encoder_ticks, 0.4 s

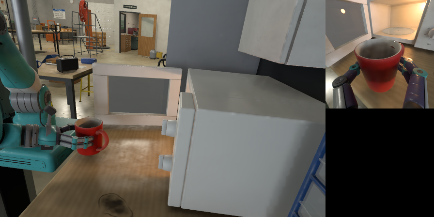R joints 75 30 144 -81 -98 126, 303 -103 87, 81 56 -18, 57 -82 0, 70, tips 0 -44 122, 10 41 123, -10 41 123. Torso joints 532. Camera 558 -603 398, -5 93 -37, 99 9 8
2906,2384,3689,1124,932,3483,70,0,-44,122,10,41,123,-10,41,123,532

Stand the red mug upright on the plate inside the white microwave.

2705,2288,3689,1344,958,3572,55,0,-7,114,10,12,118,-10,11,118,532
